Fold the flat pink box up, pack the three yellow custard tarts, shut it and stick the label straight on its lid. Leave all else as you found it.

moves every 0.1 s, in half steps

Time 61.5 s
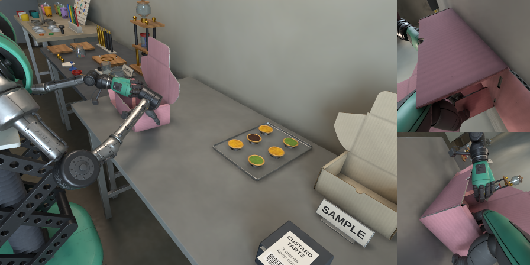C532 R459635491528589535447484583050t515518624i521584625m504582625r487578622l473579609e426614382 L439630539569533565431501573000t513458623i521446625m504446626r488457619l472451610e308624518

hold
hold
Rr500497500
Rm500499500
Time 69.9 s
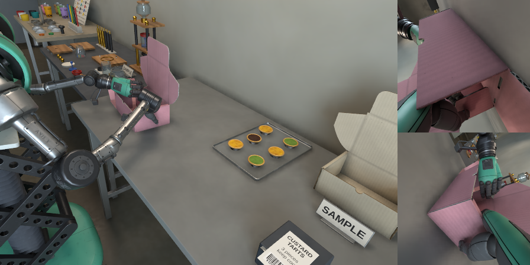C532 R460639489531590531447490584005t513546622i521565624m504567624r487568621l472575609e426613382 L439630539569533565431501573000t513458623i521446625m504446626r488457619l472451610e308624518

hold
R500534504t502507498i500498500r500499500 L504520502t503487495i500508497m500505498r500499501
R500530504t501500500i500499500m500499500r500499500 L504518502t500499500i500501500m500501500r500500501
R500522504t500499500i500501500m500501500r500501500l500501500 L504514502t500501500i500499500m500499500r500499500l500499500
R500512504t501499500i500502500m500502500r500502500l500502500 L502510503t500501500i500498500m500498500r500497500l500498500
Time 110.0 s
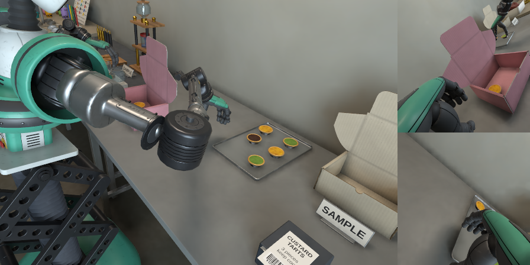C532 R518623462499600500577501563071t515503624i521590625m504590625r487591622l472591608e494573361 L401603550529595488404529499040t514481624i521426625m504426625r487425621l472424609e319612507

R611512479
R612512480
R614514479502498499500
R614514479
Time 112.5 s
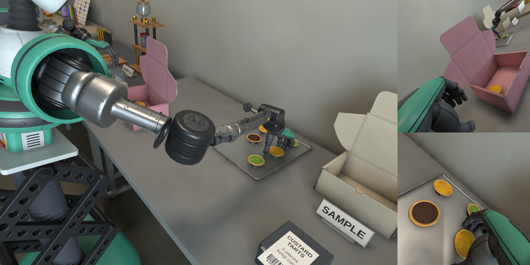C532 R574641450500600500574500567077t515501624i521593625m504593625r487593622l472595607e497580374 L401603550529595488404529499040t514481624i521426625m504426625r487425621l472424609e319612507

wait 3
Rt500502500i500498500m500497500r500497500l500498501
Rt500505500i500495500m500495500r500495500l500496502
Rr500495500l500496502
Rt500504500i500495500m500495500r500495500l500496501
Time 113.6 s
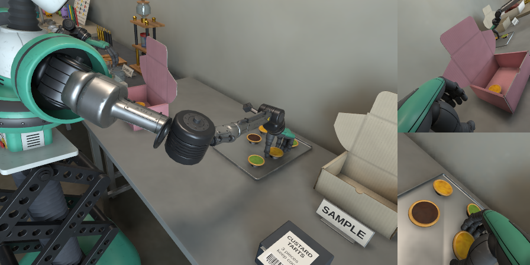C532 R574641450500600500574500567058t515509624i521582625m504583626r487582622l473583611e497580374 L401603550529595488404529499040t514481624i521426625m504426625r487425621l472424609e319612507

Rt500504500i500495500m500495500r500495500l499503498
Rt500504500i500495500m500495500r500495500l499503498
Rt500499500i500495500m500500499r500495500l499505498
Ri500495500r500495500l499508498
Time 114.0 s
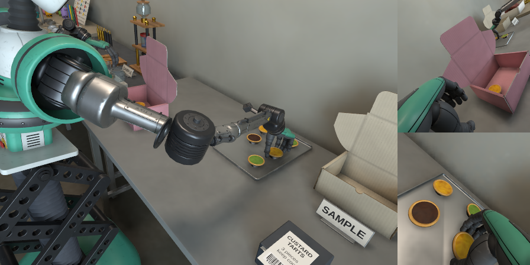C532 R574641450500600500574500567053t515510625i521577626m504580626r487576622l474582611e497580374 L401603550529595488404529499040t514481624i521426625m504426625r487425621l472424609e319612507

Rt500501500i500499500m500499500r500496500l499508498
Rt500508500i500499500m500497500
R500498500t500509500r500499500
R502486499t500507500i500497500
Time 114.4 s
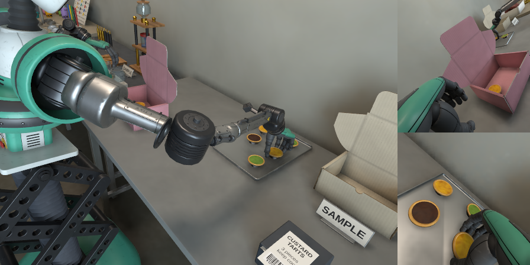C532 R574641450500600500574500567051t516511625i521576626m504579625r487574622l472590609e497580374 L401603550529595488404529499040t514481624i521426625m504426625r487425621l472424609e319612507

R503470498i500496499m500497499r500498499
R506446499
R502434499
R477436505i500499500m501498500
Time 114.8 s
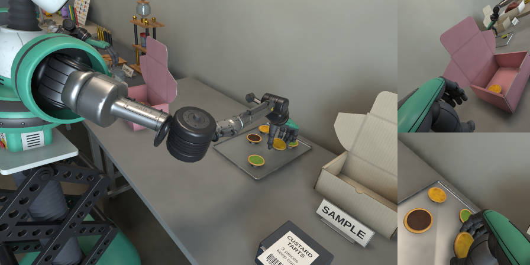C532 R575632450500600501574500567048t516512625i521573625m504578625r487574621l472590609e497577373 L401603550529595488404529499040t514481624i521426625m504426625r487425621l472424609e319612507

R446452512t499506499i500499500
R417466518498502501500m500498500
R399478522i500498500m500497500
R388486524500502500500e488478458
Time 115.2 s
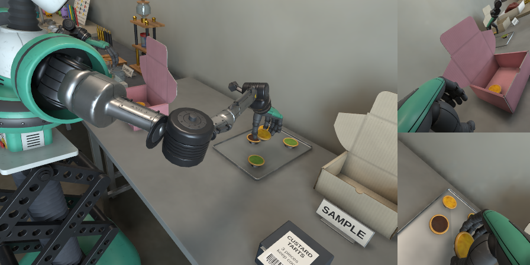C532 R557624453500600500575500566047t515513624i521573625m504578625r487574621l472590609e496573365 L401603550529595488404529499040t514481624i521426625m504426625r487425621l472424609e319612507

R386488525500502500500t499505500
R386488525
R386488525499502503500
R386488525
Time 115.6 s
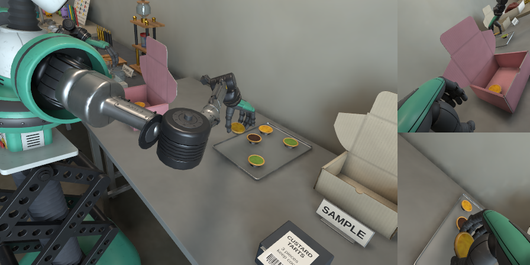C532 R538622458501600500576499565046t515514624i521572625m504577625r487574621l472590609e494570359 L401603550529595488404529499040t514481624i521426625m504426625r487425621l472424609e319612507

R386488525499502503500
R387488527500502500500
R387488527500502500500
R386488525499502503500t500506500i500497500m500497500r501499500
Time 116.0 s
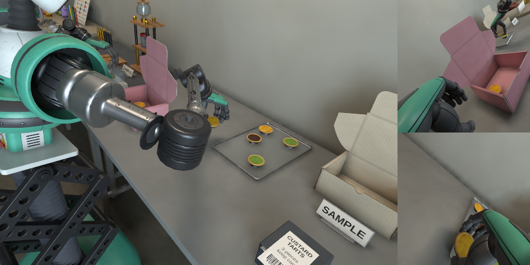C532 R512619463501600501577499564046t515514624i521572625m504577625r487574621l472590609e494572360 L401603550529595488404529499040t514481624i521426625m504426625r487425621l472424609e319612507

R388488524499502503500e512516535
R388488524498502501500e515520547
R389488526498502501500r500498500
R387488527498502501500
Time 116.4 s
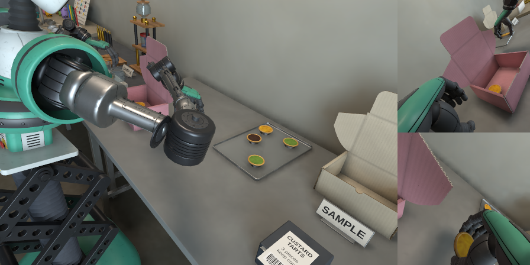C532 R489617468500600500578500562045t515514625i521571625m504576626r488573621l472590609e496576369 L401603550529595488404529499040t514481624i521426625m504426625r487425621l472424609e319613508

R387488527500502500500
R387488527501502502500
R390488528499502503500
R399490541e489532619
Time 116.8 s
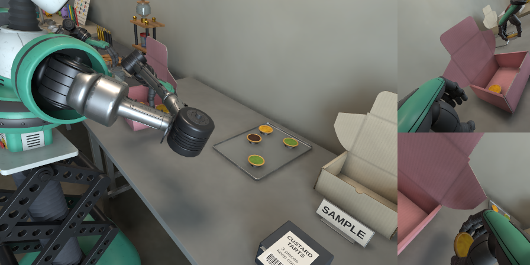C532 R467614474500600500579500561044t515514625i521571625m504576626r487573621l472590609e497585387 L401603550529595489404529499040t514481624i521426625m504426625r487425621l472424609e319612508

R408490557e486510626
R421490577500496500500e489476627
R431490590500494500500e488450622
R436490595501492502500e482434616
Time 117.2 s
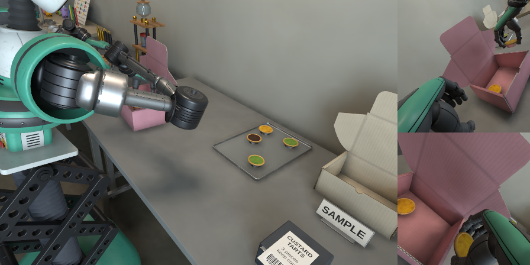C532 R451613489500600500578500563044t515515625i521571625m504576626r487573621l472590609e495582413 L401604550529595488404529499040t514481624i521426625m504426625r487425621l472424609e319612507

R438490597499494503500e470442608
R439494596501494502500e456466597
R442498592501494502500e452472586
R454518578501494502500e459476563
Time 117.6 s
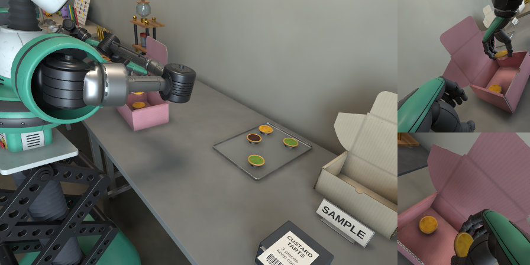C532 R441612506500600499575500566044t515515625i521571625m504576626r487573621l472590609e487573434 L401604550529595489404529499040t514481624i521426625m504426625r487425621l472424609e319612508

R473542559e469494540
R493572535e484520512
R508594516
R515594505
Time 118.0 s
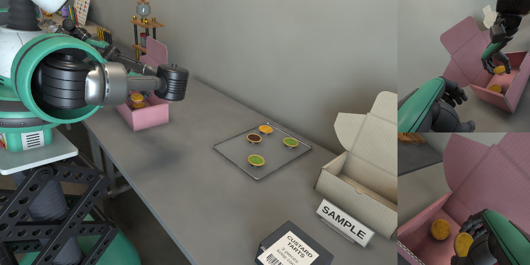C532 R438625515500600499574500567044t515515625i521571625m504576626r487573621l472590609e482575439 L401604550529595488404529499040t514481624i521426625m504426625r487425621l472424609e319612507

R513584502e497548483
R507566500
R503550501
R502532499
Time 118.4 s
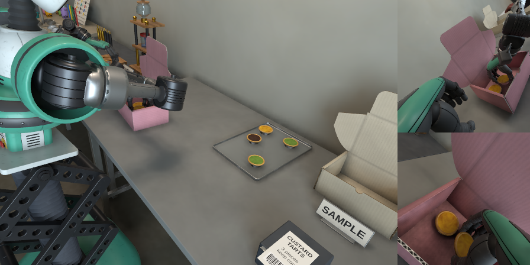C532 R439640515500600500574500567044t515515625i521571625m504576626r487573621l472590609e481582437 L401603550529595489404529499040t514481624i521426625m504426625r487425621l472424609e319612507

R500520500
R502508499
hold
Rt500506499i499496499m500497499
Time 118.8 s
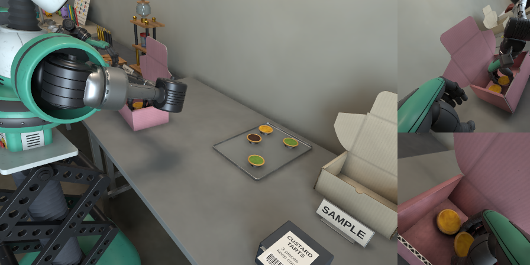C532 R440641515500600500574500567043t515515625i521571625m504576625r487573621l472590609e481584436 L401603550529595488404529499040t514481624i521426625m504426625r487425621l472424609e319612507

hold
R500500500
Rt500503500i500499500m500499500
R500498500t500500501i501500500m500501500r500501500
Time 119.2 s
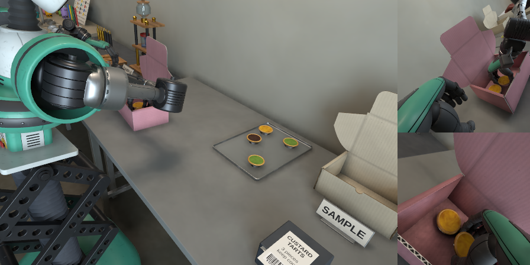C532 R440642515500600500574500567043t515515625i521571625m504575625r487573621l472590609e481584436 L401603550529595488404529499040t514481624i521426625m504426625r487425621l472424609e319612507

R499496498t500499500i500501500l500501500
Rt500499500i500502500m500502500r500502500l500502499
R500496500t500498500i500503500m500503500r500503500l500503499
R500496500t500497500i500503500m500503500r500503500l500504499
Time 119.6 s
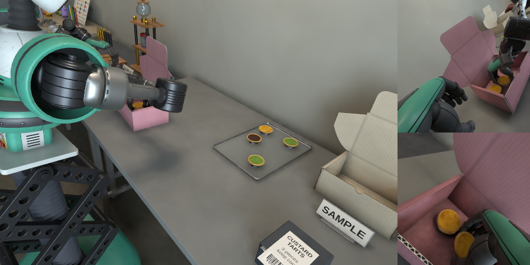C532 R440641515500600500574500567048t515512625i521574625m504578625r487576621l473591609e481584436 L401603550529595488404529499040t514481624i521426625m504426625r487425621l472424609e319612507

R498486501t500492500i500512500m500508500r500511500l500508497
R497470502t500489499i500516500m500511500r500514500l500508496
R491444505t500493500l499507497
R488416507t500498500i500506500m500505500l499504498e501464516
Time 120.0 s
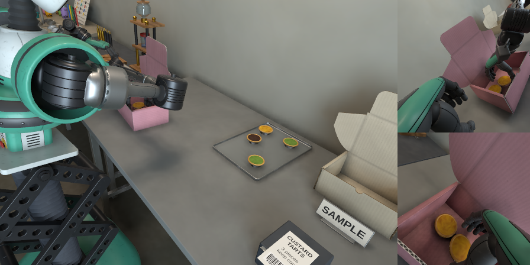C532 R438633516500600500574500567071t515503625i521589625m504589625r487589622l472598606e481582437 L401603550529595488404529499040t514481624i521426625m504426625r487425621l472424609e319612507

R489400502l499501499e505454516
R496402490l500499501
R511428465l500497502
R533458435500504500500l501496502
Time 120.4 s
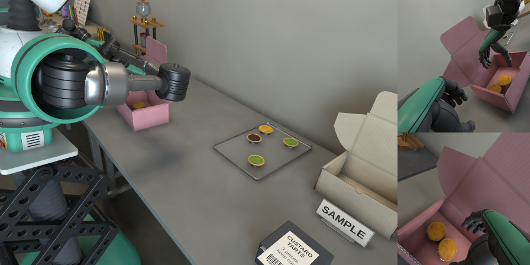C532 R439616512500600500574500567071t515504625i521590625m504590625r487590621l472597606e483574438 L401604551529595488404529499040t514481624i521426625m504426625r487425621l472424609e319612507

R548484410500506500500l500496502
R557494397500506500500l500497501e556498412
R557498394499506498500l500498501e554494401
R559500393499506498500e547492394
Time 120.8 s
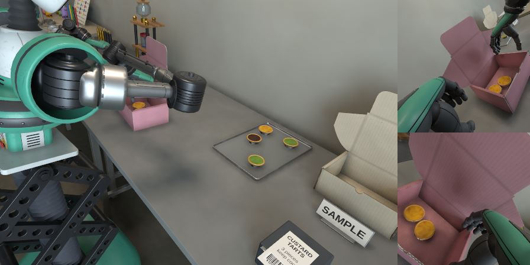C532 R450615492500600501577499564071t515504625i521590625m504590625r487590621l472593608e494574421 L401603550529595488404529499040t514481624i521426625m504426625r487425621l472424609e319612507

R561502397497506499500e540494386
R566504405497506499500e533492381
R577506427497508499500e521488386
R593510460497510499500e510486405
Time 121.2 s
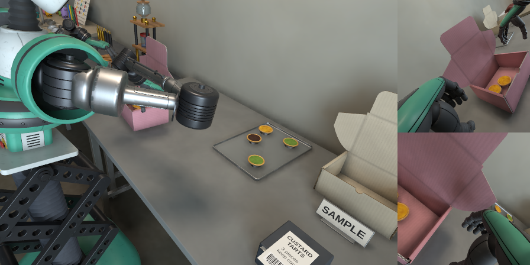C532 R464615475500600500580500560071t515504625i521590625m504590625r487590621l473592608e501572398 L401603550529595488404529499040t514481624i521426625m504426625r487425621l472424609e319613507

R606512489496510498500e503486425
R614516505494510499500e501488448
R618516512496510498500e499492463
R619516514496510498500e499494475
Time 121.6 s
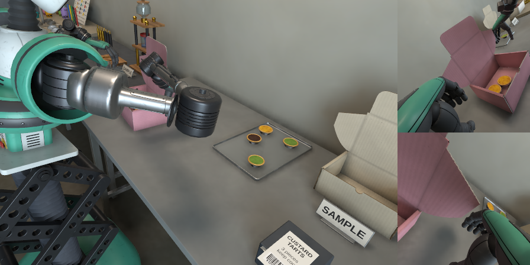C532 R487619476501600497584501554071t515504625i521590625m504590625r487590621l473592608e501570386 L401604550529595488404529499040t514481624i521426625m504426625r487425621l472424609e319612507

R619512514498510497500e498496482
R618514512496512498500e500496496
R619516514496512498500
R620516516498512497500
